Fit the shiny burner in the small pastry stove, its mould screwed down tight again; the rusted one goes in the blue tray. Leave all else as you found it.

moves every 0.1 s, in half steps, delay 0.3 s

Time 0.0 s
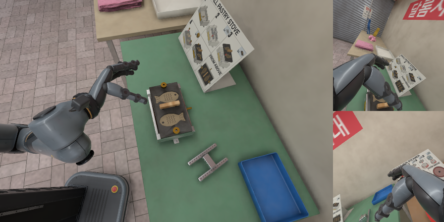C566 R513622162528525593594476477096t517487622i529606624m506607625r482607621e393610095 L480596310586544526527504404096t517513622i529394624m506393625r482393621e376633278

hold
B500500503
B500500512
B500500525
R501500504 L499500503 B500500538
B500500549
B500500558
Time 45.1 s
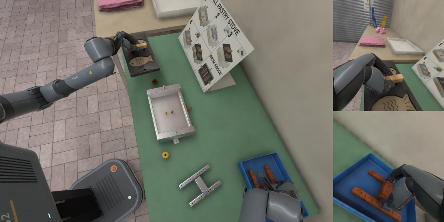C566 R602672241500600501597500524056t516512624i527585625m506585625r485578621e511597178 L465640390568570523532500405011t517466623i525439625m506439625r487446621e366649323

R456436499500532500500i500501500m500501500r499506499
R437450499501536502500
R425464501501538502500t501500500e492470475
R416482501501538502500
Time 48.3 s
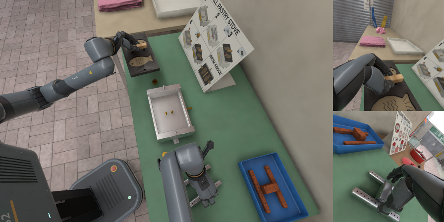C566 R535674244500600500555500416076t517501624i528593625m506593625r483593621e511598179 L465640390568570523532500405011t517466623i525439625m506439625r487446620e366649323

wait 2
Rt500505500i500497500m500495500r501494500
R499498496t500510500i499491500m500490500r501488500
Rt500511500i499490500m500489500r501488500
Rt500511499i499491499m500488499r501488500
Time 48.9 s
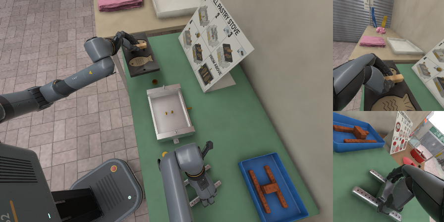C566 R535674244500600500555500416075t517501624i528593625m506593625r483593621e512598179 L465640390568570523532500405011t517466623i525439625m506439625r487446620e366649323

Rt500509499i499490499m500494499r500495500
Rt500503500i500499500m500498499
Rt501515499i500494500m500495499
Rt502528495i499488499m500492498
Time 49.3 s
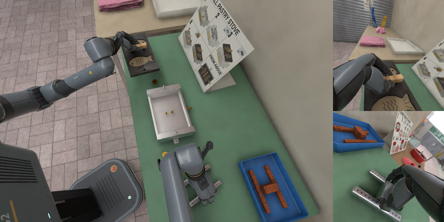C566 R535674244500600500555500416053t517512623i527582625m506581625r485578621e512598179 L465640390568570523532500405011t517466623i525439625m506439625r487446620e366649323

Rt502531494i499485498m500490498
Rt503533492i499481497m500486497r500499500
R499490496m500485497r500496500 Lt510456474m500520489
R497480497
R497460499499496498500
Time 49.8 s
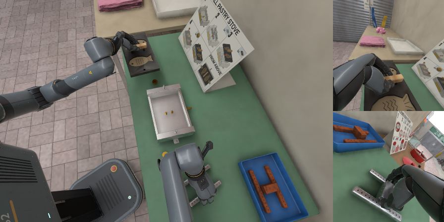C566 R535674244500600500555500416050t516515624i527581625m506582625r485577621e512598179 L465640390568570523532500405011t517466623i525439625m506439625r487446620e366649323

R498444501499492498500
R495426506500484500500
R492416513500476500500
R484422530500470500500
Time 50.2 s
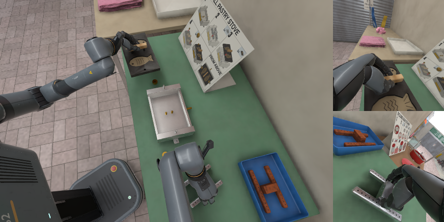C566 R535667244500600500557499418050t516515624i527581625m506581625r485574621e512595178 L465640390568570523532500405011t517466623i525439625m506439624r487446620e366649323

R477434552500466500500e505470522
R469454569500464500500e507472542
R465472581500464500500e506472559
R464486585500466500500e505484568
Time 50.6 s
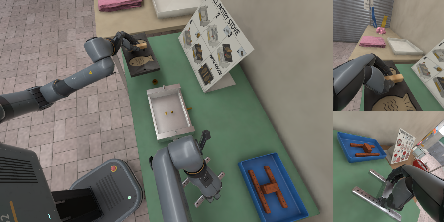C566 R532653249500600500571500430050t516515624i527581625m506582625r485574621e512590177 L465640390568570523532500405011t517466623i525439625m506439624r487446620e366649323

R462494586501466502500e501500569
R463496587501466502500e500502565
R461498588502466499500
R461496588502464499500
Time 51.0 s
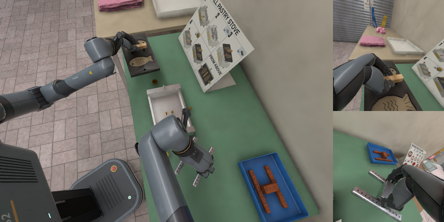C566 R524648270500600499589499454050t516515624i527581625m506582625r485574621e513585192 L465640390568570523532500405011t517466623i525439625m506439624r487446620e366649324

R461496588502464499500
R462496590502466499500 Li497532482r500501500
R463498587502466499500e484498562
R463496587503464501500e480494561
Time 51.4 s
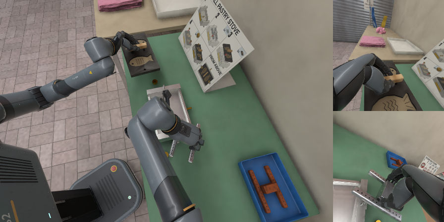C566 R516648289500600499598500478050t516515624i527581625m506581625r485574621e512587206 L465640390568570523532500405011t517466623i525439625m506439624r487446620e366649323

R463496587503464501500e478498557 Lr500499500
R464504583502466499500e478504555
R467514575502468499500e477524552
R476526556502474499500 Lr500503499
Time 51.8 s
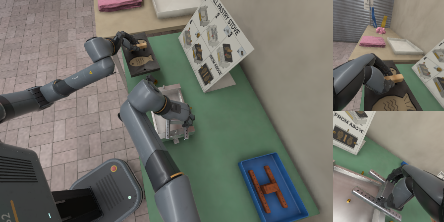C566 R508648309500600498600500505050t516515624i527581625m506581625r485574621e507586220 L465640390568570523532500405011t517466623i525439625m506439624r487446621e366649323

R484544530502482499500
R494550513502490499500
R498548501 Lr500501500
R501536496 Lt509456473r500499501
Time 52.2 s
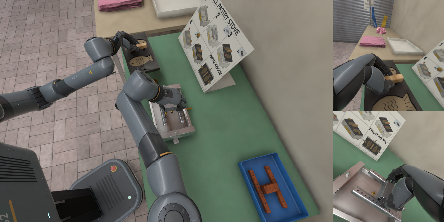C566 R502655322501600498597500524050t516515624i527581625m506581625r485574621e503591229 L465640390568570523532500405011t517466623i525439625m506439624r487446621e366648323

R499520496
R499508496 Lr500498501
hold
R499496496t505532492i498480497 Lt509457474i497531483m500519490r500502499
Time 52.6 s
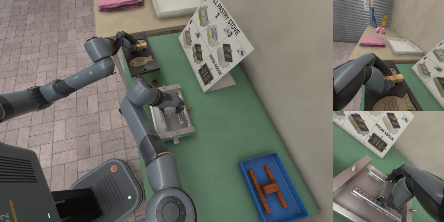C566 R502663323500600498597500526050t516515624i527581625m506581625r485574621e502596229 L465640390568570523532500405011t517466623i525439625m506439625r487445622e366648323

hold
Lt508458476i498530484m500518490
R499498496503502501500 Lt508461478i498528485r500500499
R499502496 Lt508463480i498527486m500517491
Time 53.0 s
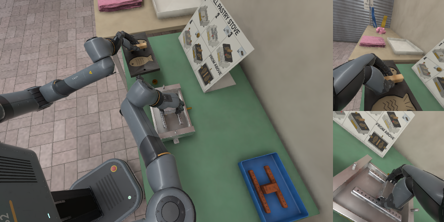C566 R502664323500600499597500525050t517515624i527581625m506581625r485574621e502596229 L465640390568570523532500405011t517466623i525439625m506439625r487445621e366648323

R499506496 Lt508464482i498526487r500501499
R499508496 Lt508464482r500503499
R499508496 Lm500516492
R497508497 Li498525488
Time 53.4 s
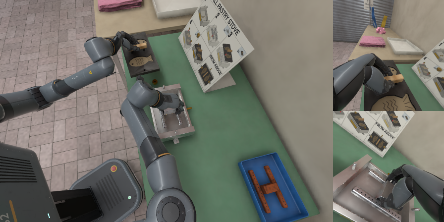C566 R502665323500600499597500525050t518515624i527581625m506581625r485574621e502597229 L465640390568570523532500405012t517467623i525439624m506439624r487445621e366648323

R497506497
R497508497e498498507
R497508499
R497506499
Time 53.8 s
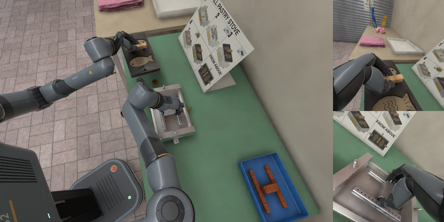C566 R502668322500600499597500525050t518515624i527581625m506581625r485574621e502598229 L465640390568570523532500405012t517467623i525439624m506439624r487446620e366648323

R499506496 Lt508463481i498526487r500501500
R499508496
R499508496
R497508497 Lr500499500
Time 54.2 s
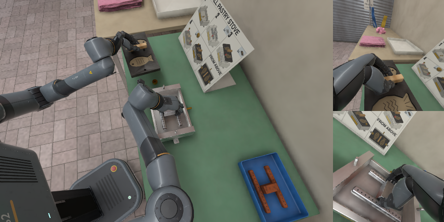C566 R502670323500600499597500525050t518515624i527581625m506581625r485574621e501599230 L465640390568570523532500405012t517467623i525439624m506439624r487446621e366649323

R497506497
R499496498t502532492
Lr500503499
Lr500506498
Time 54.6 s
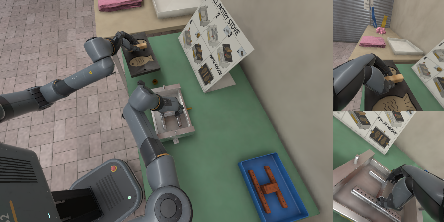C566 R502671323500600500597500525050t518515624i527581625m506581625r485574621e501600230 L465640390568570523532500405012t517467623i525439624m506439624r487445621e366649323

R497496497 Lr500503499
Lr500499500
hold
R499498496t503528494i499484498m500488498
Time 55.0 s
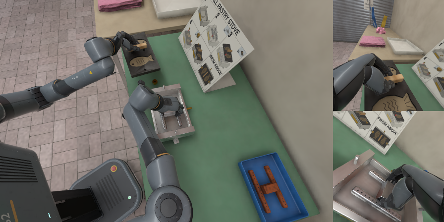C566 R502671323500600499597500525050t516515624i527581625m506581625r485574621e501600230 L465640390568570523532500405012t518467623i525439624m506440624r487447620e366649323

R499500496500502500500t501512498i500493499m500495499 Lr500503499
Rt500499500i500501500m500501500
Rt500499500i500501500r500501500
Rt500499500i500501500m500501500r500503500 Lr500501500
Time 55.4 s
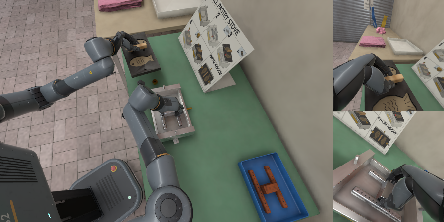C566 R502671323500600500597500525050t516515624i527581625m506581625r485574621e501600230 L465640390568570523532500405012t517467623i525439624m506439624r487445621e366649323

Rt500499500i500502500m500502500r500504500
Rt500496500i500504500m500504500r499506500 Lr500499500
R497492499t501489500i501509500m500509500r499513500
R497482499t501492500i501506500m500506500
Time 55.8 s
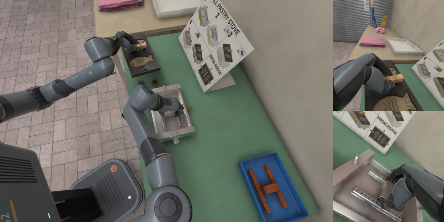C566 R502671323500600499597500524055t516512624i527584625m506584625r485576621e501600230 L465640390568570523532500405012t518467623i525439624m506439624r487446621e366649323

R499466498t500496500i500502500m500501500 Lr500503499
R501452496i500498500
R501442491504500501500
R506440486509504503500 Lt507463481r500501500
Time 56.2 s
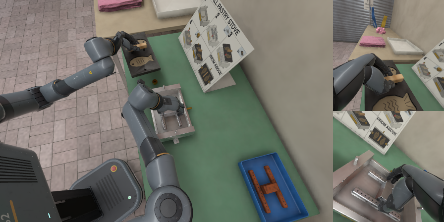C566 R502668323500600499597500524070t517504624i528591625m506591625r484588621e501598230 L465640390568570523532500405012t517467623i525439624m506439624r487446621e366649323

R512438477514508506500m500500499e523474461 L502492487r500499500
R519438469519510507500e527476447 L509492474
R526448458522512510500e530486430 L522492451500502500500
R532464448525514511500e529494419 L534492430502504499500r500503499
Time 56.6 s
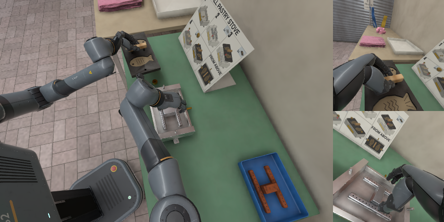C566 R503656320498600506598501521068t517504624i527589625m506589625r484589621e505594224 L465640389568570523532500405012t517467623i525440624m506439624r487446621e366649323

R537478440525514511500 L545490416502506499500
R542488434525514511500 L546490414502506499500
R543496432526514510500 L545492412500506500500r500501500e536510487
R543498432526514509500 L545494410499506498500e536510487
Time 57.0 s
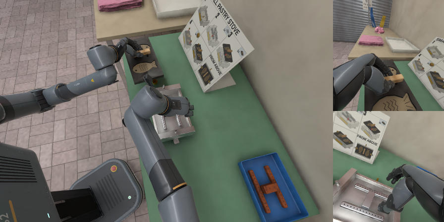C566 R510647311492597524599505512069t517504624i527589625m506589624r484589621e511592207 L472640376569570521530500404012t517467623i525440624m506439624r487446620e370651321

R541498432524514509500 L545492412e539508485
R541498432525514511500 L545494412500504500500r500499500e543506484
R542498434526514510500 L545494412500506500500e545506482
R541500432526512510500 L545492412502506499500e546506479
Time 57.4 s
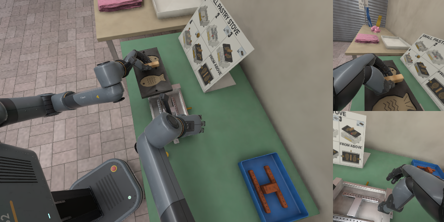C566 R520647298488590543599512503069t517504624i527589625m506589624r484589621e513594185 L483640358570569519526500403012t517467623i525440624m506439624r487446621e378653317

R541500432526512510500 L545494412502506499500i498525488r500502499e548504478
R541498432526514510500 L545494412499506498500t507464482r500505498e548500478
R542498434525514511500 L542500415499506498500t507463482r500503499e543500476
R540498435524514509500 L538506423500506500500e536500476
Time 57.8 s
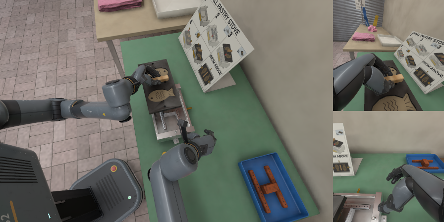C566 R529646284486578560598520497069t517504624i527589625m506589624r484589621e508593165 L493640339570569517522501403012t517467623i525440624m506439624r487445621e388654313

R539500437524514509500 L528514443r500499500e523502480
R534498443521512508500 L514518466e508504487
R526500456517508507500 L503514484499502498500
R515498474512506505500 L498508494t508464482m500515492r500503499
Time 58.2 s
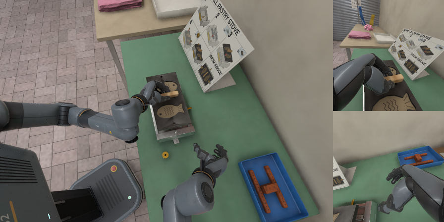C566 R538646271488565575595529491069t517504624i527589625m506589624r484589621e501589151 L502643323571569515519501402012t517468623i525440624m506440624r487446621e396654308

R506498486
hold
R499498498 Lt508463481r500501500
L497494499
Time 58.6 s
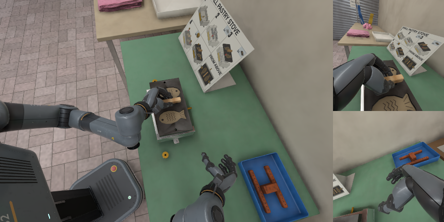C566 R543646265489557581594533489069t517504624i527589625m506589624r484589621e497587146 L503646321572568514518501402012t517468623i525440624m506440624r487446620e395655307

Lt507462480i498525487r500499500
hold
hold
R498498501 Lt508461480r500503499
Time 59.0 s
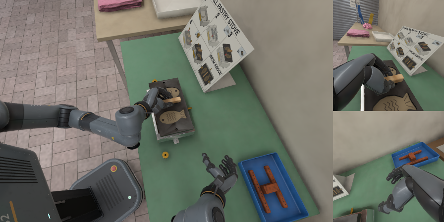C566 R543646265489558581594533489069t517504624i527589625m506589624r484589621e497587145 L503646321572569514518501402012t517468623i525440624m506440624r487446621e395655307

hold
hold
Li498526487r500501500
hold
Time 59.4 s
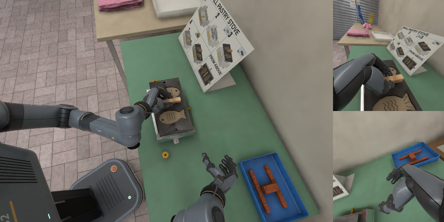C566 R543646265489558581594533489069t517504624i527589625m506589624r484589621e497587146 L503646321572568514518501402012t517468623i525440624m506440624r487447620e395655307

L496494499500498500500r500499500
L496496501498498501500
L496500501496498499500
L496502499497498499500i498525487r500503499
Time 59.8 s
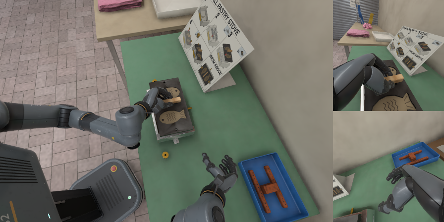C566 R543646265489558581594533489069t517504624i527589625m506589624r484589621e497587146 L503646321571569514519501402012t517468623i525440624m506440624r487446621e395655307

L495502497
L495502497
L497502499r500501500
L497502499
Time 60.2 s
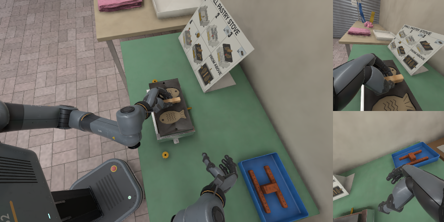C566 R543646265489558581594533489069t517504624i527589625m506589624r484589621e497587146 L503648322571569514520499402012t517468623i525440624m506440624r487446620e395655306

L497500499r500499500
hold
hold
Lr500503499
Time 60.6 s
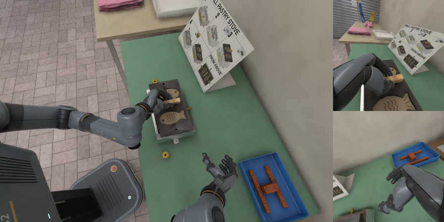C566 R543646265489558581594533489069t517504624i527589625m506589624r484589621e497587146 L503650322571569514520499402012t517468623i525440624m506440624r487446621e394656306

hold
L495496497
L495500497t509461479r500501500
L497502499
L497504499r500499500
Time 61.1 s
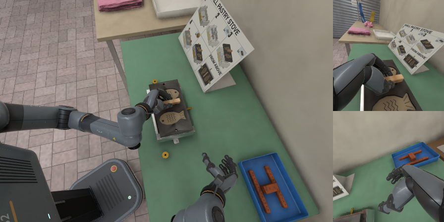C566 R543646265489558581594533489069t517504624i527589625m506589624r484589621e497587146 L503650322571569514520499402012t517468623i525440624m506440624r487447620e394656306

L495506497
L495506497
L497506497t508460478i498527486r500502499
L497506499m500516492r500504499
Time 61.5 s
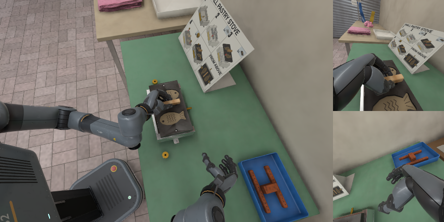C566 R543646265489558581594533489069t517504624i527589625m506589624r484589621e497587146 L503652322571569514520499402011t518467623i525439624m506440624r487446621e393656306

L497504499
L497504499r500501500
L495502497r500498501
hold
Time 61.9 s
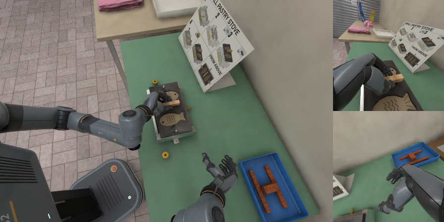C566 R543646265489558581594533489069t517504624i527589625m506589624r484589621e497587146 L503654322571569514520499402011t518467623i525439624m506439624r487447620e392657305

hold
Rm500499500r500499500 Lt507461480i498526488m500515493r500501499
Rt500506500i500495500m500494500r501494500 L500502500t503480493i499513495m500507497
Rt500511500i499489500m500488500r501488500 Lt500501500i500500499m500501500r500500501
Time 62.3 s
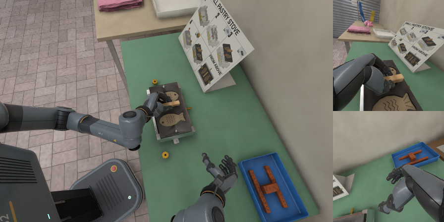C566 R543646265489558581594533489069t517504624i527589625m506589624r484589621e497587146 L503655322572568514520499402011t518467623i525439624m506439624r487445621e392657305

R498498501501502502500t500511500i499489500m500489500r501489500 Li500499500m500499500r500498501
R500500500t500504500i500496500m500495500r500495500 Lt500501500i500499500m500499500r500497500
R500500500500500500500t500503500i500497500m500497500r500498500 Lt500501499i500498500m500498499r500497500
Rt500503500i500498500r500499500 L499500498t500502500i500497500m500497500r500496500
Rt500499500i500499500m500500501 L500496500t500509500i501490500m500490500r499487500
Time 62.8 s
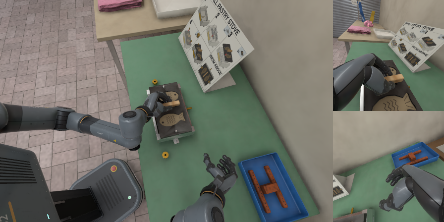C566 R543646265489557581593534488047t517514624i526578625m506578624r485578621e497587146 L503655322572568514520499402016t517470623i525437624m506438625r487445622e392657305

Rt501508499i500494499m500497500 L500492500t500513500i501487500m500487500r498482499e504496507
Rt500502500i500499500m500499500 L498482501t500510500i501491500m500491500
L499474503501500502500
Rm500501500 L497466509499502504500m500499500
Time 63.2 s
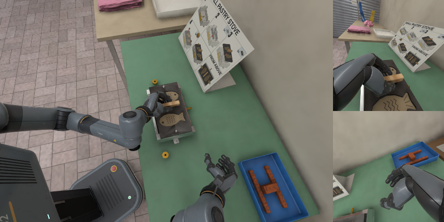C566 R543646265489557581593534489045t517515624i526577625m506577625r485577621e497587146 L503655322572569514520499402028t517475623i526431624m506431625r486435622e392656306

R500500500499498498500 L495462516501506508500
R494502502497498497500 L490466528502510514500
R487504504493496498500 L487474540503514516500
R475510506486494496500 L482484548502516518500e489484539
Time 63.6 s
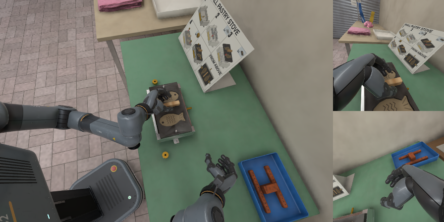C566 R543646265489557581593534489041t517518624i526576625m506576625r485576621e497587146 L502649323570570513519499402042t517483623i526424624m506424624r485424621e394655307

R465514509481490492500 L481492552502516520500
R459518511476488491500 L480498555505518522500
R457518511474488491500 L482502554505518522500
R457520510474488491500 L480504555502516520500
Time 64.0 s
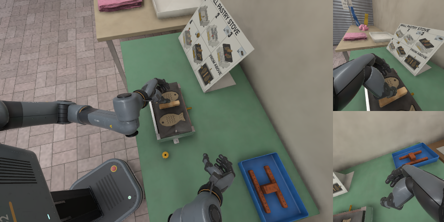C566 R539648265488564576595530490041t517518624i526576625m506576625r485576621e498587147 L499645331562578507508503400042t517483623i526424624m506424624r485424621e393652315

R456520512476488491500 L480504555502516520500
R456520512475488489500e518508530 L482504554503518522500e482478535
R456520512474488490500 L482508554503518522500e484476536
R456520512474488491500 L481512552504518520500e483478531
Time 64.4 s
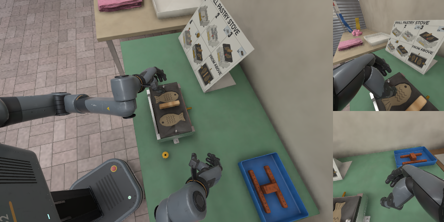C566 R530652267487577562598521494041t517518624i526576625m506576625r485576621e501590151 L495645343549587502494506400042t517483623i526424624m506424624r485424621e389649321

R456520512474488491500 L482518550504516520500
R455520510474488491500 L485524547503516522500
R456520512474488491500 L484530543503518522500
R456522512474488491500 L486536540504518520500
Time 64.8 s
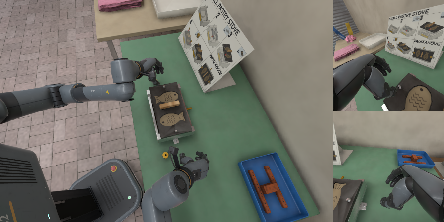C566 R520657269488588545599513500041t517518624i526576625m506576625r485576621e506593159 L490648354535594499480507402042t517483623i526424624m506424624r485424621e386644328

R456522512476488491500 L488538535504516520500
R456522512476486491500 L492542528502516520500
R457520511474488491500 L495544518502516520500
R457520511474488491500 L499546509504516518500
